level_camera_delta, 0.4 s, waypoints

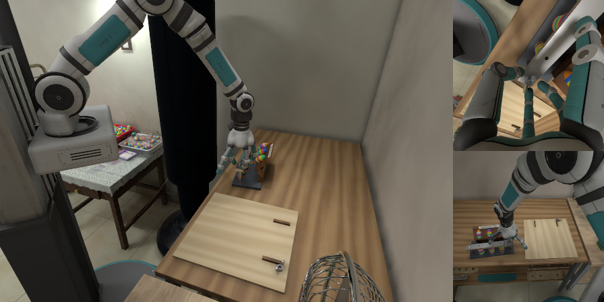R 57 507 865, 0 100 0, 84 0 -54, 34, tips 0 -25 147, 101 -33 138, 15 21 146, -13 20 146, -101 -32 139. Camera 612, 0 46 89, 100 -1 0

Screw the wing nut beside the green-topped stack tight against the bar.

R510495503500500500503t500499500i511496492m500502501r499501500l488496491
